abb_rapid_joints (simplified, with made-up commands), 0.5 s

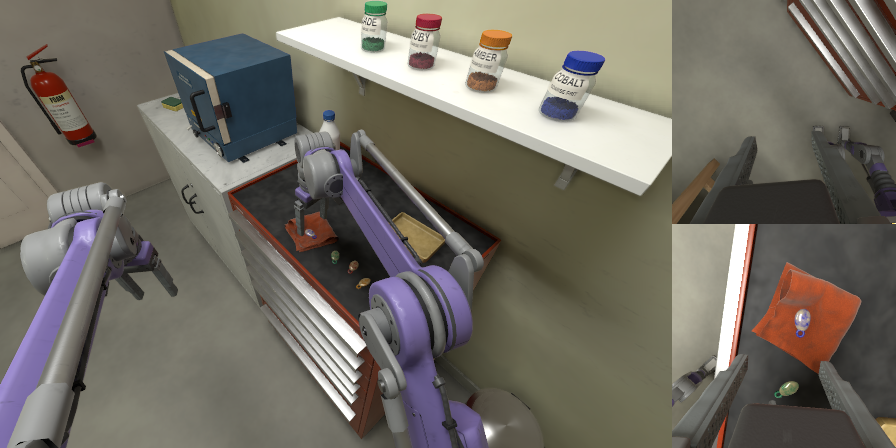R joints -19 45 89 1 80 -28, 633 51 992, 8 7 -99, 72 -69 1, 72. L joints 25 3 102 3 83 -19, 394 356 1043, 5 1 -100, 10 -99 0, 55. Torso joints 321. Camera 37 -2 1603, 69 -1 -72, -2 -100 0
T_ROB_R: MoveAbsJ [-18.7,44.8,89.3,0.7,79.6,-27.7], v10, fine, tool0;
T_ROB_R: g_MoveTo 72.0;
T_ROB_L: MoveAbsJ [24.6,2.9,101.8,2.9,82.6,-18.8], v10, fine, tool0;
T_ROB_L: g_MoveTo 55.0;
Set_torso [321.4];

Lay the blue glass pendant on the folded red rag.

T_ROB_R: MoveAbsJ [-18.7,42.3,90.4,0.7,79.8,-27.7], v30, fine, tool0;
T_ROB_L: MoveAbsJ [24.6,2.8,101.7,2.9,82.6,-18.8], v10, fine, tool0;
